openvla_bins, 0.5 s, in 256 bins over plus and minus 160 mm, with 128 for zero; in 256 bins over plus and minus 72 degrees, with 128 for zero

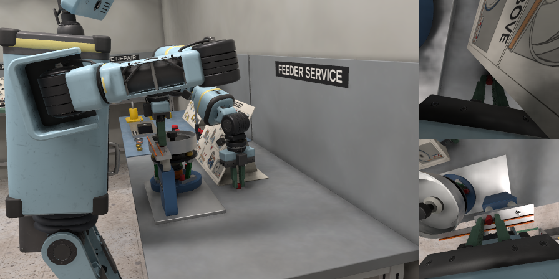R -142 3 1164, 6 97 25, 24 23 -94, 25. L 98 150 1334, 7 97 24, 92 -15 37, 15. Base. Camera 494, -6 -97 -24

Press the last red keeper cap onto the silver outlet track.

147 107 110 128 128 128 58 127 124 127 128 129 128 0 128 128 128
